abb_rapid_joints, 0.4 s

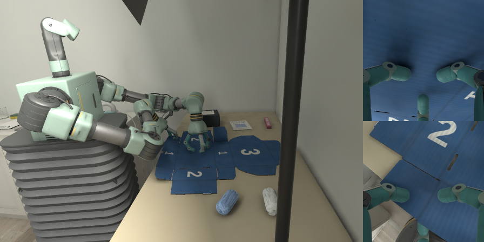R joints 57 -14 -83 100 71 -124 -124, 388 223 801, 47 25 -85, 0 -96 -28, 47, tips 0 -31 133, 27 16 133, -28 16 133. L joints 62 26 -63 90 -146 112 60, 529 91 786, 2 -22 -97, 76 63 -13, 44, tips 0 29 131, 27 -13 132, -26 -16 132. Torso joints 290. Base. Camera 477 -877 1273, -2 95 -32, 100 -1 -9
T_ROB_R: MoveAbsJ [56.6,-13.7,-83.0,100.2,70.9,-124.2,-124.1], vmax, fine, tool0;
T_ROB_R: g_MoveTo 47.1;
T_ROB_R: Set_thumb [0.0,-30.9,133.1];
T_ROB_R: Set_index [27.0,15.5,132.6];
T_ROB_R: Set_middle [-28.3,16.0,133.3];
T_ROB_L: MoveAbsJ [61.8,25.6,-62.6,89.6,-146.0,112.1,59.6], vmax, fine, tool0;
T_ROB_L: g_MoveTo 44.1;
T_ROB_L: Set_thumb [0.0,29.5,131.4];
T_ROB_L: Set_index [26.8,-13.2,132.2];
T_ROB_L: Set_middle [-26.4,-15.7,132.4];
Set_torso [290.4];
Set_base [0.0,0.0,0.0];

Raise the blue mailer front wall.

T_ROB_R: MoveAbsJ [58.6,-7.3,-79.9,106.7,84.4,-137.0,-104.4], vmax, fine, tool0;
T_ROB_R: g_MoveTo 31.4;
T_ROB_R: Set_thumb [0.0,-31.0,133.2];
T_ROB_R: Set_index [27.0,15.6,132.5];
T_ROB_R: Set_middle [-19.9,13.8,129.2];
T_ROB_L: MoveAbsJ [59.4,24.9,-62.2,86.1,-144.3,109.9,57.1], vmax, fine, tool0;
T_ROB_L: g_MoveTo 62.8;
T_ROB_L: Set_thumb [0.0,49.0,141.9];
T_ROB_L: Set_index [35.8,-14.3,136.2];
T_ROB_L: Set_middle [-26.5,-15.3,132.3];
Set_base [0.0,-0.1,0.0];
